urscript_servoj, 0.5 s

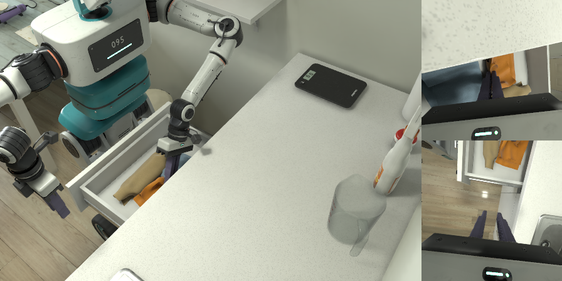R joints 109 87 -93 110 -81 101 -69, 365 -437 994, 3 7 -100, 100 4 3, 30. L joints 89 12 -116 99 -107 35 -83, 415 -111 796, 12 -50 -86, -2 -87 50, 3. Torso joints 340. Base. Camera 1031 -591 1837, -45 51 -74, 77 64 -3
servoj([1.9016, 1.5227, -1.6258, 1.9111, -1.4080, 1.7703, -1.1996]) # right
rq_move(196) # right
servoj([1.5504, 0.2029, -2.0231, 1.7222, -1.8602, 0.6076, -1.4571]) # left
rq_move(248) # left
set_torso([0.340])
set_base([0.000, 0.000, 0.0000])

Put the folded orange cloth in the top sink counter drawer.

servoj([1.5927, 0.2727, -2.0172, 1.7970, -1.8370, 0.6196, -1.4755]) # left
rq_move(187) # left
